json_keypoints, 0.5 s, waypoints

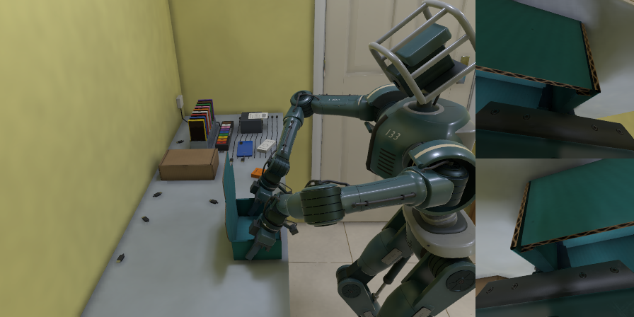R 523 -127 23, 49 1 -87, -1 100 0, 9. L 522 98 24, 51 2 -86, -2 100 1, 10. Base. Camera 446 1042 874, 8 -88 -48, -100 -6 -7
{"right": {"points": [464.1, -127.9, 127.2, 523.6, -141.7, 22.9, 523.4, -112.4, 23.0]}, "left": {"points": [460.5, 95.6, 127.5, 521.5, 113.7, 24.6, 522.2, 83.3, 24.2]}, "base": [0.0, 0.0, 0.000]}

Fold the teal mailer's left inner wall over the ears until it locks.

{"right": {"points": [463.1, -128.5, 120.7, 523.4, -141.8, 16.9, 523.2, -113.4, 17.0]}, "left": {"points": [462.1, 84.5, 105.2, 520.4, 117.2, 4.4, 523.2, 87.0, 0.9]}, "base": [0.0, -0.1, 0.000]}
